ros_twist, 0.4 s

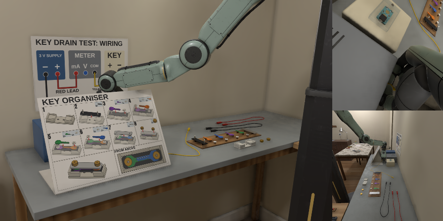R 602 112 836, 12 32 -94, -49 -80 -34, 0, tips 22 44 128, 25 66 131, 8 54 76, -13 51 68. Base. Camera -134 1056 1265, 47 -85 -23, -87 -49 3

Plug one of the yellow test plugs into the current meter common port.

twist: {linear: {x: 0.009, y: -0.005, z: -0.001}, angular: {x: 0.00, y: 0.00, z: 0.00}}
gripper: {position: 0.000}
thumb: {thumb_x: 0.000, thumb_y: 0.000, thumb_z: 0.000}
index: {index_x: 0.000, index_y: 0.000, index_z: 0.000}
middle: {middle_x: 0.000, middle_y: 0.000, middle_z: 0.000}
ring: {ring_x: 0.000, ring_y: 0.000, ring_z: 0.000}
cmd_vel: {linear: {x: 0.000, y: 0.000}, angular: {z: 0.000}}
